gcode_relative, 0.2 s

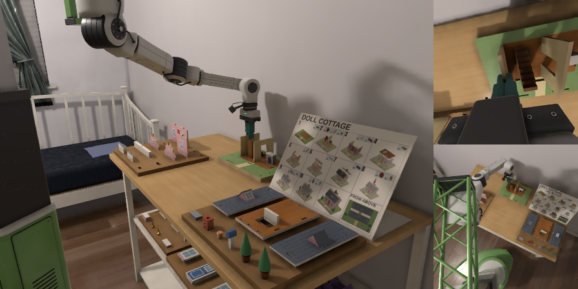R 857 -293 911, 0 0 -100, -54 -84 0, 5. Base. Camera -511 -815 1314, 85 43 -29, 44 -90 -3

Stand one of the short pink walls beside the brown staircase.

G91 G1 X0.2 Y-0.1 Z-0.4 A0.0 B0.0 C0.0 S22.1
